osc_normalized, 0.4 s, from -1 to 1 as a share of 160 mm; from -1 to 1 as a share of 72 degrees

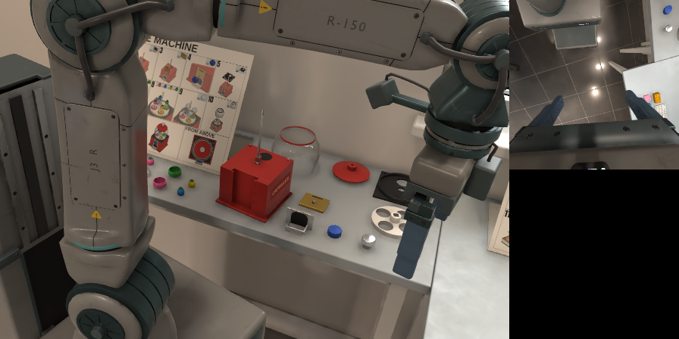R 377 165 353, 0 0 -100, 0 100 0, 110. Base. Camera 439 -313 718, -43 71 -56, 83 56 7

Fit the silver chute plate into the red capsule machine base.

[0.002, 0.001, 0.000, 0.000, 0.000, 0.000, -1.00, -0.254, -0.004, 0.025]
